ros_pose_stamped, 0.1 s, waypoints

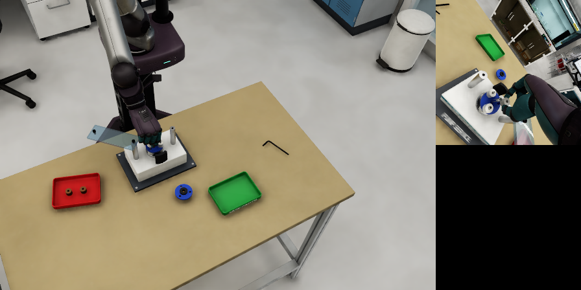R 523 -113 136, 4 -14 -99, 95 31 -1, 4, tips 14 33 124, 18 61 126, 7 45 62, -10 43 56, -22 42 51. Base. Camera 1347 -325 1255, -52 29 -80, 43 90 5
pose: {position: {x: 0.5230, y: -0.1132, z: 0.1357}, orientation: {x: 0.586, y: 0.807, z: -0.044, w: 0.055}}
gripper: {position: 0.0045}
thumb: {thumb_x: 0.0137, thumb_y: 0.0333, thumb_z: 0.1239}
index: {index_x: 0.0179, index_y: 0.0606, index_z: 0.1256}
middle: {middle_x: 0.0067, middle_y: 0.0449, middle_z: 0.0623}
ring: {ring_x: -0.0100, ring_y: 0.0431, ring_z: 0.0561}
little: {little_x: -0.0220, little_y: 0.0418, little_z: 0.0510}
base: {forward: 0.0000, left: 0.0000, turn_left: 0.000}

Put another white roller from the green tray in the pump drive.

pose: {position: {x: 0.5231, y: -0.1136, z: 0.1325}, orientation: {x: 0.586, y: 0.807, z: -0.044, w: 0.056}}
gripper: {position: 0.0000}
thumb: {thumb_x: 0.0172, thumb_y: 0.0525, thumb_z: 0.1174}
index: {index_x: 0.0185, index_y: 0.0416, index_z: 0.1185}
middle: {middle_x: 0.0067, middle_y: 0.0450, middle_z: 0.0623}
ring: {ring_x: -0.0102, ring_y: 0.0425, ring_z: 0.0559}
little: {little_x: -0.0216, little_y: 0.0418, little_z: 0.0509}
base: {forward: 0.0000, left: 0.0002, turn_left: 0.001}
